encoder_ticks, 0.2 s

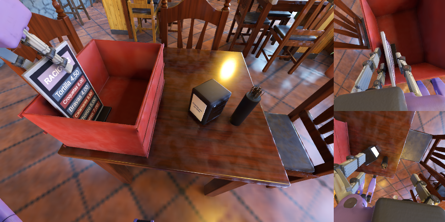R joints 154 73 -102 75 -64 102 -148, 651 -249 1135, 0 0 -100, 0 -100 0, 128. L joints 136 122 -81 136 -82 81 -136, 470 332 1031, 39 0 -92, -1 -100 0, 40. Torso joints 319. Camera 206 10 1236, 60 8 -80, 13 -99 0
3805,2880,891,2896,1322,3205,364,128,3590,3437,1126,3591,1118,2968,503,40,319

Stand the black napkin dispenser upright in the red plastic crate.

3796,2887,891,2940,1323,3180,423,128,3602,3427,1156,3572,1144,3002,498,40,319
